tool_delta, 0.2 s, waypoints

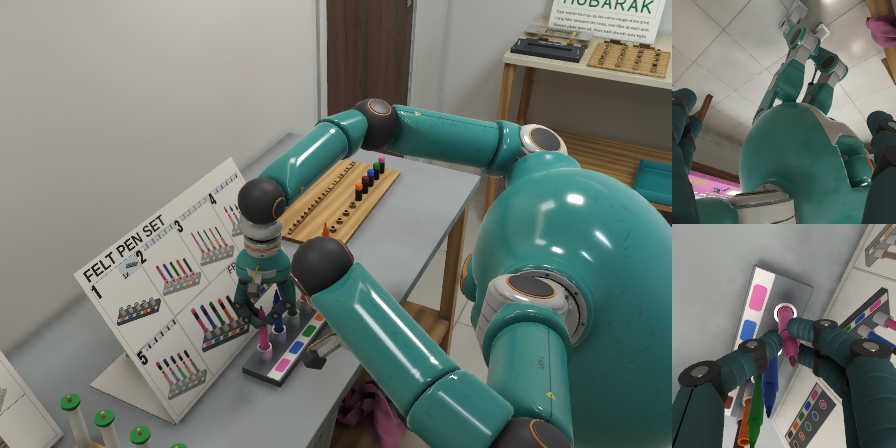R -125 768 850, -4 100 0, -100 -4 6, 3, tips 0 -9 144, 12 10 145, -12 12 146. L 75 677 630, 39 91 14, -36 1 93, 126, tips 0 75 145, 12 -74 147, -12 -74 147. Base. Camera 888, 0 56 83, 100 0 0

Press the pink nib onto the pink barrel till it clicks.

R500498512501500500497t500519490i500485493m500482491 L501500500 B500500500
